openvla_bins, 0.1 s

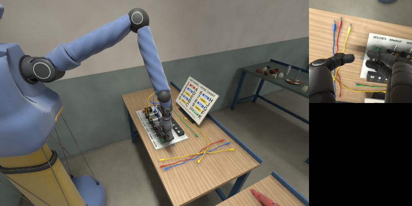R 83 247 1120, 3 83 56, -48 -48 73, 29, tips 0 -27 159, 15 25 160, -15 25 160. Base. Camera 1847, -2 -82 -57

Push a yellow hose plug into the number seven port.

129 145 125 128 131 132 49 128 128 128 128 128 128 128 128 128 128 128 128
